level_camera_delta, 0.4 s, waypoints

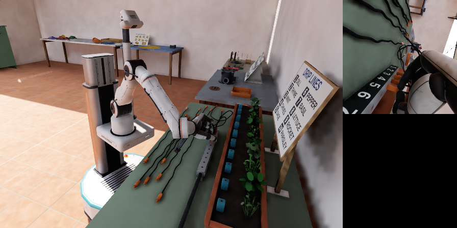R 245 552 911, 88 46 14, -16 0 99, 0, tips 22 55 154, 27 77 157, 9 62 93, -14 60 82, -31 57 75. Base. Camera 1420, 1 43 90, 100 -3 0

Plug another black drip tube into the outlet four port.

R499502500500500501506t502492500i498509500m500499511r500498511l501497506 B500500500
